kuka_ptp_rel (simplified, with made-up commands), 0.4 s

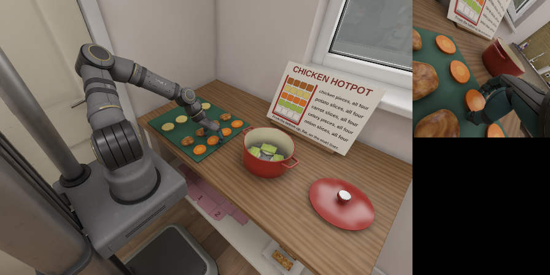R joints -78 60 -61 119 24 33 80, 425 41 21, 0 0 -100, 34 -94 0, 41, tips 12 12 105, 17 67 105, 3 66 105. Torso joints 571. Base. Camera -33 -431 625, 49 56 -67, 72 -69 -4

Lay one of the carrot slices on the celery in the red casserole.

PTP_REL {A1 -5.94, A2 -7.09, A3 -10.51, A4 1.18, A5 -5.66, A6 7.09, A7 -2.38}
GRIP(26.4)
